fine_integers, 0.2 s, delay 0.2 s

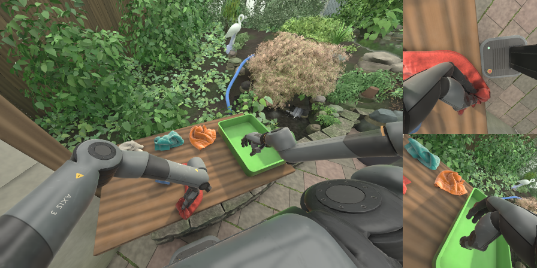R 440 -399 174, 0 0 -100, 100 0 0, 45, tips 16 16 124, 26 77 125, 6 78 125, -15 78 121. L 325 -16 37, -47 72 -51, -27 43 86, 2, tips 17 -33 124, 24 -50 125, 6 -53 124, -13 -48 121. Base. Camera 125 -26 745, 64 -23 -73, -33 -94 0
44040,-39871,17389,-22170,-22231,47,4483,1643,1627,12372,2632,7745,12470,560,7776,12496,-1535,7780,12100,32505,-1613,3730,7069,-24068,-13708,212,1658,-3282,12416,2375,-5018,12457,560,-5271,12426,-1262,-4758,12073,0,0,0

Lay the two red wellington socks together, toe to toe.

44018,-39867,17398,-22169,-22230,42,4507,1657,1657,12373,2621,7721,12471,560,7786,12494,-1521,7734,12104,32724,-1744,3501,7513,-25448,-11859,306,1664,-3456,12356,2481,-5935,12465,560,-5932,12467,-1372,-5716,12067,-2,3,-2
